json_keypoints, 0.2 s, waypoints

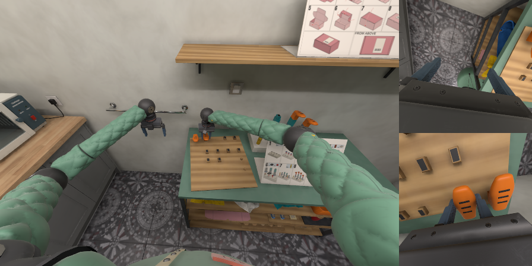R 862 4 893, 0 0 -100, -11 99 0, 44. L 760 330 1005, 0 0 -100, 6 -100 0, 110. Base. Camera 150 9 1635, 71 4 -70, 6 -100 0
{"right": {"points": [861.8, 4.1, 1013.4, 865.7, -27.8, 893.5, 858.4, 35.7, 893.4]}, "left": {"points": [760.2, 330.7, 1125.2, 763.7, 265.5, 1005.3, 755.9, 395.3, 1005.1]}, "base": [0.0, 0.0, 0.000]}

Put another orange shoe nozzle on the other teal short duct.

{"right": {"points": [862.7, -8.9, 1055.8, 866.2, -35.7, 935.9, 860.0, 17.8, 935.8]}, "left": {"points": [760.1, 330.5, 1125.4, 763.6, 265.5, 1005.5, 755.8, 395.2, 1005.3]}}
